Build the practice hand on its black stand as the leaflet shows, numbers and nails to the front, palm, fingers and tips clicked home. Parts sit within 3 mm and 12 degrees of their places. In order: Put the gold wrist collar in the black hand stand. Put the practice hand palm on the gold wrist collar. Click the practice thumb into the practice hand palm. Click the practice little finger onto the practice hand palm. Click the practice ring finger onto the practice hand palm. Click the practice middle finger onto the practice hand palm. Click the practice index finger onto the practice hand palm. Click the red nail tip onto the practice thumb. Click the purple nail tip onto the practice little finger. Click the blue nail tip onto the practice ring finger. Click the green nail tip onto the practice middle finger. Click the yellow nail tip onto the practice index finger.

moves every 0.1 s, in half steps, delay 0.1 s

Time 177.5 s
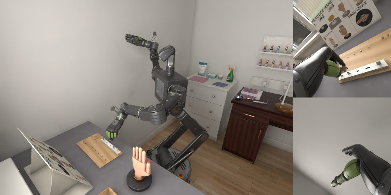C525 R470530616425472440441487580096t515488623i521606624m504606625r487607622l472604602e524585688 L447675464490598485555518581000t515461624i516447625m506456565r490459558l479460553e519614439

L550438437500494502500
L550438435m500499498r500499499
L550438437498496500500
L550436437498494500500
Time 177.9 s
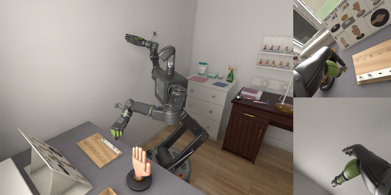C525 R470530615425472440441487580096t515488623i521606624m504606625r487607622l472604602e524585688 L458662450489598484552519583000t515461624i516447625m506455563r490459557l478459552e537610432

L550438437500494500500r499499499l500499499
L550438435500494500500
L550438435498496500500
L550438437498496500500
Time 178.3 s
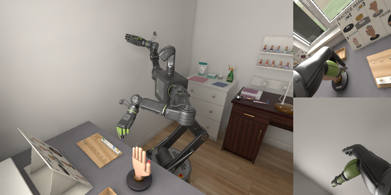C525 R470530615425472440441487580096t515488623i521606624m504606625r487607622l472604602e524585688 L467650438489598484549520585000t515461624i516447625m506455563r490458556l478458551e550609430

L550440437498494500500
L546446439
L543456442500496500500
L540478448
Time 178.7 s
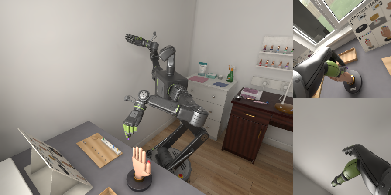C525 R470530615425472440441487580096t515488623i521606624m504606625r487607622l472604602e524585688 L479636423489598483546521587000t515461624i516447625m506455563r490458556l478458551e567612430

L535500455
L526508463
L518510473498498500500
L509506484
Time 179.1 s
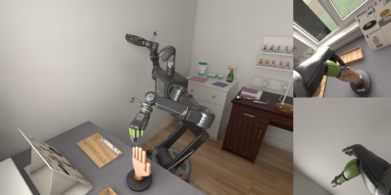C525 R470530615425472440441487580096t515488623i521606624m504606625r487607622l472604602e524585688 L486637414489598482545521587000t515461624i516447625m506455563r490458556l478458551e575615432

L503502495
hold
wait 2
L498500500
L496502501
